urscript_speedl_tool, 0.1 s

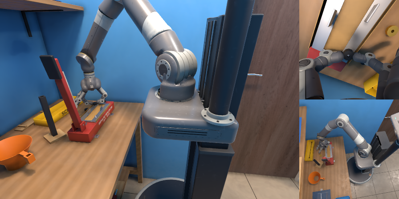R -346 433 861, 0 100 0, -94 0 -34, 19, tips 0 -24 157, 30 118 163, 0 19 159, -30 120 161. Base. Camera 511, 0 43 90, 100 1 0

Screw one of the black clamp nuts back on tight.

speedl(in_tool([-0.004, 0.003, -0.001, 0.01, 0.05, 2.01]), a=5)
rq_move(248)
set_thumb([0.000, 0.009, -0.004])
set_index([0.000, -0.020, 0.014])
set_middle([0.000, -0.012, -0.005])
set_ring([0.000, -0.019, 0.015])
set_base([0.000, 0.000, 0.00])
